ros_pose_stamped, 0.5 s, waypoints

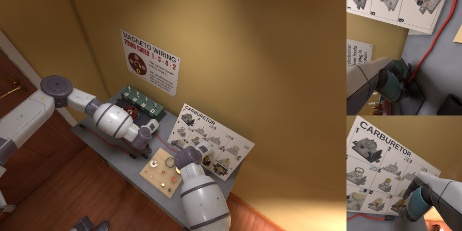R 814 -180 144, 12 -6 -99, 97 -21 13, 14, tips 21 34 153, 23 83 155, 9 54 93. L 767 215 27, 6 64 -76, -100 2 -6, 1, tips 20 -44 152, 23 -76 156, 9 -54 85. Base. Camera 454 -230 953, 45 34 -83, 68 -73 8
right_pose: {position: {x: 0.8141, y: -0.1805, z: 0.1442}, orientation: {x: 0.777, y: 0.626, z: 0.029, w: 0.059}}
right_gripper: {position: 0.0143}
right_thumb: {thumb_x: 0.0212, thumb_y: 0.0340, thumb_z: 0.1530}
right_index: {index_x: 0.0230, index_y: 0.0832, index_z: 0.1551}
right_middle: {middle_x: 0.0087, middle_y: 0.0541, middle_z: 0.0931}
left_pose: {position: {x: 0.7665, y: 0.2148, z: 0.0269}, orientation: {x: -0.664, y: 0.664, z: 0.218, w: 0.266}}
left_gripper: {position: 0.0012}
left_thumb: {thumb_x: 0.0201, thumb_y: -0.0436, thumb_z: 0.1524}
left_index: {index_x: 0.0234, index_y: -0.0762, index_z: 0.1561}
left_middle: {middle_x: 0.0088, middle_y: -0.0542, middle_z: 0.0847}
base: {forward: 0.0000, left: 0.0000, turn_left: 0.000}

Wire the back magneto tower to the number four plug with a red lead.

right_pose: {position: {x: 0.8149, y: -0.1803, z: 0.1437}, orientation: {x: 0.777, y: 0.626, z: 0.028, w: 0.059}}
right_thumb: {thumb_x: 0.0211, thumb_y: 0.0336, thumb_z: 0.1532}
right_index: {index_x: 0.0231, index_y: 0.0830, index_z: 0.1555}
right_middle: {middle_x: 0.0087, middle_y: 0.0546, middle_z: 0.0928}
left_pose: {position: {x: 0.7568, y: 0.2178, z: 0.0623}, orientation: {x: -0.673, y: 0.660, z: 0.219, w: 0.251}}
left_gripper: {position: 0.0000}
left_thumb: {thumb_x: 0.0221, thumb_y: -0.0548, thumb_z: 0.1491}
left_index: {index_x: 0.0262, index_y: -0.0576, index_z: 0.1501}
left_middle: {middle_x: 0.0088, middle_y: -0.0543, middle_z: 0.0800}
